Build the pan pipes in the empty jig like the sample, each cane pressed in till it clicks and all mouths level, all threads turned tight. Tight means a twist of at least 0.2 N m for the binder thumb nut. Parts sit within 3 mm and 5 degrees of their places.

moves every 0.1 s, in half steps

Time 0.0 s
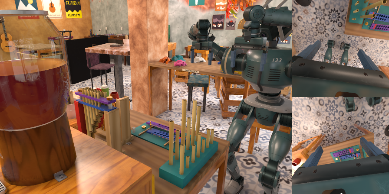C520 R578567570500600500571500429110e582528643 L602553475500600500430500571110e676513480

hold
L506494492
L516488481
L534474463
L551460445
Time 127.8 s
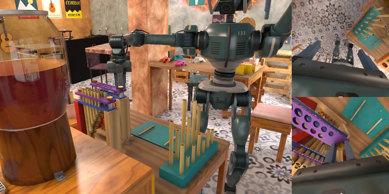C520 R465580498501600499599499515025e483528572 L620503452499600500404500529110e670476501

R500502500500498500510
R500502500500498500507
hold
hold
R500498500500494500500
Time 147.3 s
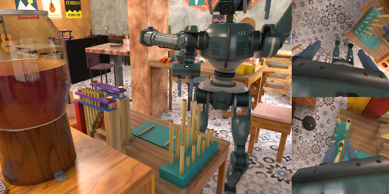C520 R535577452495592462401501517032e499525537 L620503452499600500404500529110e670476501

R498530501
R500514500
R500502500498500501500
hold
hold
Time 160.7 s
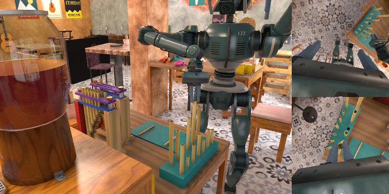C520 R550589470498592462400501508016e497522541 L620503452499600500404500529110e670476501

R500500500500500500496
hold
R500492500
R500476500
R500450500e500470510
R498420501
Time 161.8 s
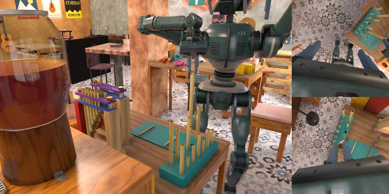C520 R544553469497592462401501512016e497509546 L620503452499600500404500529110e670476501

R446408497500514500500e499466526
R432416497500516500500
R420424501500518500500
R412436504500520500500
R404446507500522500500
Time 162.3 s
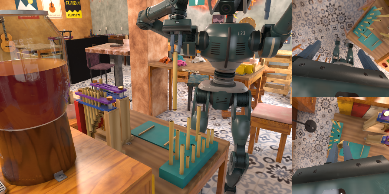C520 R527535469492593463403502526016e496503553 L620503452499600500404500529110e670476501

R398456512501524502500
R397462517500524503500
R396464523498524501500
R397466527500524500500e491494529
R397466532500524500500
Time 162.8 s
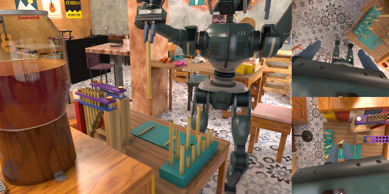C520 R497523475483593466412502548016e493503560 L620503452499600500404500529110e670476501

R401466536501524502500
R401468541501524502500
R404468544500524500500
R406468550500524500500
R408466553500524503500
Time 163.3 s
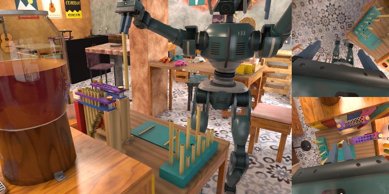C520 R471514487476593471425502566016e491502566 L620503452499600500404500529110e670476501

R411466558500524503500
R414468562500522500500
R416468565500522500500
R417470569501522502500
R422472573501522502500e504484517
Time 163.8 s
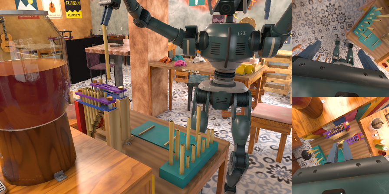C520 R450507502471593476438501578016e491500570 L620503452499600500404500529110e670476501

R424476576500522500500e506484518
R428488578500522500500
R434508576501522502500
R450524560501516502500
R473532534500508500500
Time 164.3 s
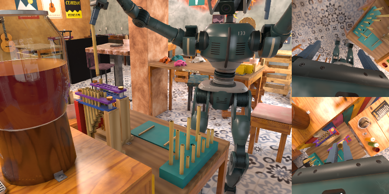C520 R432507522467593482454501589016e489501577 L620503452499600500404500529110e670476501

R491526511
R498514501
hold
hold
hold
R502516499
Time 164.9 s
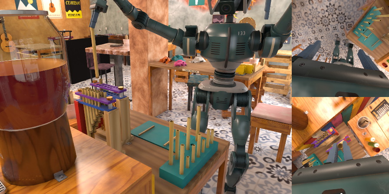C520 R431510522467593482455501589016e488503579 L620503452499600500404500529110e670476501

R502534499501500502500
R500550500
R500556500
R500562500
R500562500
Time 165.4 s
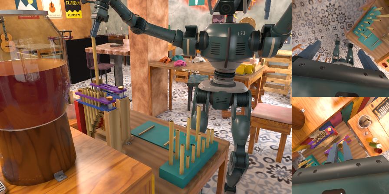C520 R431522522466592482455500589016e484512585 L620503452499600500404500529110e670476501

R500572500
R500582500
R500596500
R500608500
R500616500
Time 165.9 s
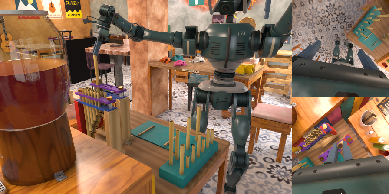C520 R431545522466592483455500589016e482524593 L620503452499600500404500529110e670476501

R500614500
R500612500
R500606500
R500582500
R501552502
